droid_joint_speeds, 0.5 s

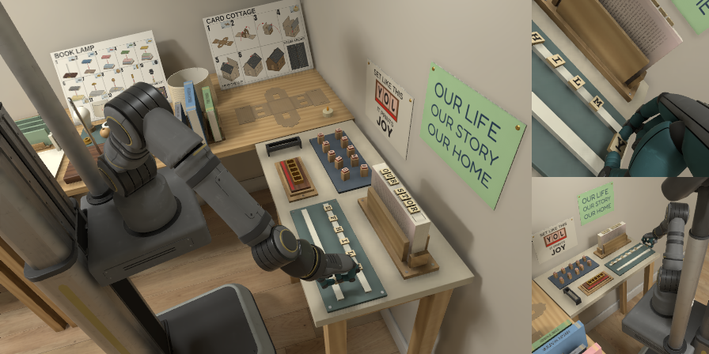R joints 65 37 6 102 64 29 -105, 387 -364 43, 5 -1 -100, 98 -17 5, 7, tips 15 25 90, 15 52 91, 6 36 56. Torso joints 524. Base. Camera 183 -730 713, 19 74 -65, 92 -37 -15

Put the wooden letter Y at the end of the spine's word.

[-0.50, -0.02, -0.24, -0.56, -0.53, 0.22, 0.98, 1.00, 0.000, 0.000, 0.000, 0.000, 0.000, 0.000, 0.000, 0.001, -0.006, 0.000, 0.000, 0.000, 0.000]
